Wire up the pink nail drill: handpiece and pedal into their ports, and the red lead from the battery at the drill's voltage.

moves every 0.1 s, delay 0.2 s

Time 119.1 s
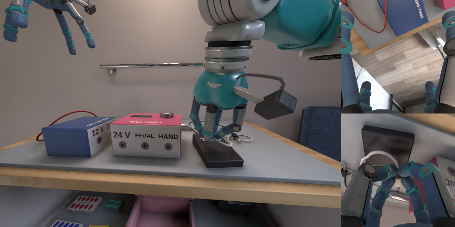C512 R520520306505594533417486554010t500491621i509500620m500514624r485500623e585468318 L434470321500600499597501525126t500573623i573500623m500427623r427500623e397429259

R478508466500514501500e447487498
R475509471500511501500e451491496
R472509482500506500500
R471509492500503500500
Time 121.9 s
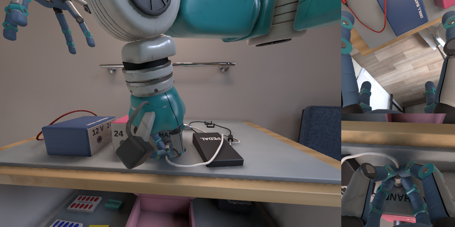C512 R498526303513592537433481572010t500491621i508500620m500514624r485500624e552461317 L434470321500600500597500525126t500573623i573500623m500427623r427500623e397429259

hold
R500498499
R500498497
hold
hold
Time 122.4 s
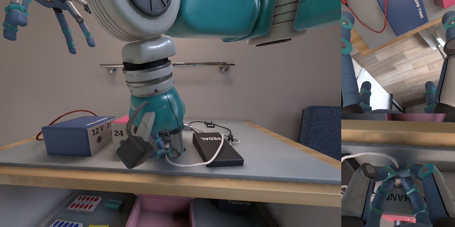C512 R498526302513592537434480572010t500491621i508500620m500514624r486500624e552461317 L434470321500600499597501525126t500573623i573500623m500427623r427500623e398429259

hold
Rt500511494i486500491m500476485r523500486
R500498499t500500498i498500497m500489492r510500493
Rt500488501i511500502m500504498r495500498
R500497498t500484502i516500503m500510499r490500500
R499491495t500484502i517500503m500511500r489500500
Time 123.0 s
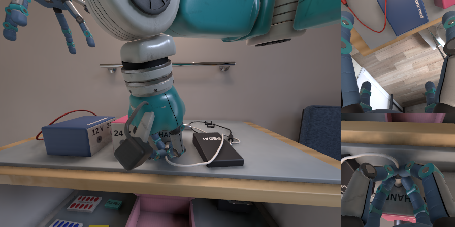C512 R498526302513592537434480572013t500488621i510500620m500515623r485500623e552461317 L434470321500600499597501525126t500573623i573500623m500427623r427500623e398429259

R499487493500499500500t500492501i510500502r492500501
R504488494500496500500t500498500i504500500m500504500r497500500
R510491495500491500500t500501500m500501500
R516491496500484501500
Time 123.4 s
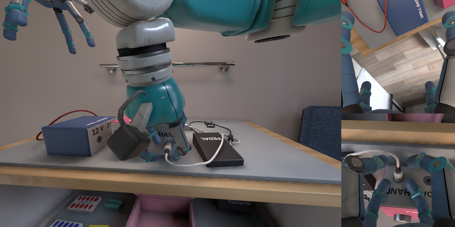C512 R498522300512592537432480570038t500474623i525500623m500525623r475500623e552458317 L434470321500600499597500525126t500573623i573500623m500427623r427500623e398429259

R521490497499478501500
R524491501498473501500e544491500
R524492506498469501500e554494498
R524493509499468500500
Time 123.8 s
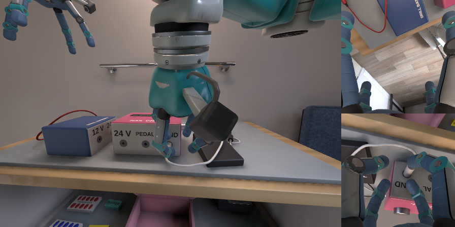C512 R506519300498593538413480545037t500475623i525500623m500525623r475500623e566455318 L434470321500600499597500525126t500573623i573500623m500427623r427500623e397429259

R523494512499468500500
R522495514498467500500
R521496516498467499500
R520497518499467499500
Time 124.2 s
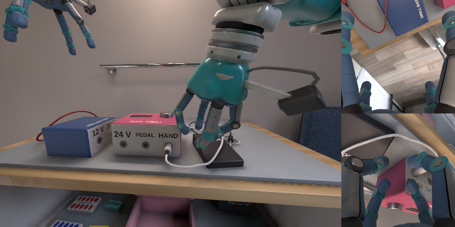C512 R516517305481593530402480500037t500475623i525500623m500525623r475500623e593456313 L434471321500600499597500525126t500573623i573500623m500427623r427500623e397430259

R520498519499468499500
R520499520499468499500
R520500521499467499500
R520500521499467498500
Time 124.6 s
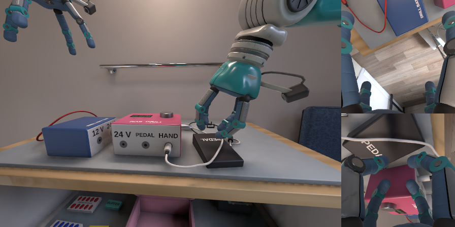C512 R525517313471594515413481454037t500475623i525500623m500525623r475500623e612458304 L434471321500600499597500525126t500573623i573500623m500427623r427500623e397430259

R520500522500468498500
R519501522500468498500e506503496
R519502522500468498500
R518502521500468498500
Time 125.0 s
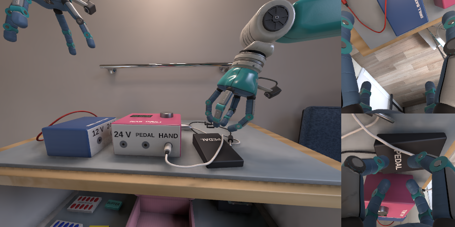C512 R534518323470595499445481419037t500475623i525500623m500525623r475500623e617460301 L434470321500600499597501525126t500573623i573500623m500427623r427500623e397429259

R518503521500467498500
R518503522501468498500
R518503522501468498500
R517502520501470498500e490503508
